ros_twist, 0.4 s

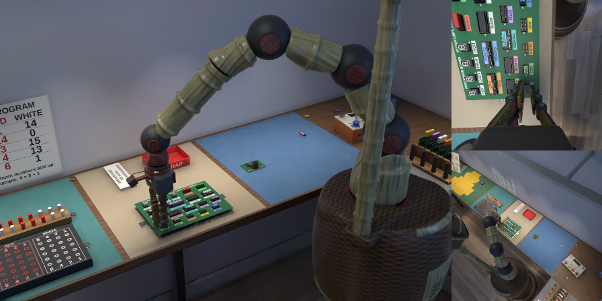R 498 432 41, 0 0 -100, -96 27 0, 13. Base. Camera -520 1213 990, 60 -63 -49, -73 -69 -1

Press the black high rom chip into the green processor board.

twist: {linear: {x: -0.001, y: -0.001, z: 0.006}, angular: {x: 0.00, y: 0.00, z: 0.00}}
gripper: {position: 0.027}
cmd_vel: {linear: {x: 0.000, y: 0.000}, angular: {z: 0.000}}
